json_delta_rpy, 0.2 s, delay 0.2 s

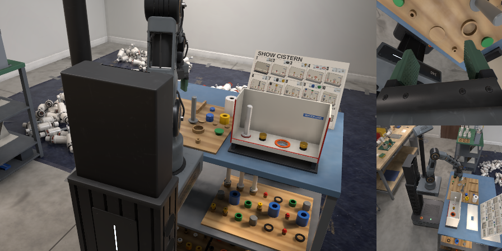R 393 95 194, -1 -1 -100, 78 -63 0, 73. Base. Camera -730 -365 701, 83 29 -48, 35 -94 3

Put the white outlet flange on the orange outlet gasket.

{"arm": {"position": {"x": 14.3, "y": 36.9, "z": -24.8}, "rotation": {"roll": 0.2, "pitch": 0.2, "yaw": -4.5}, "grip": 0.79}}
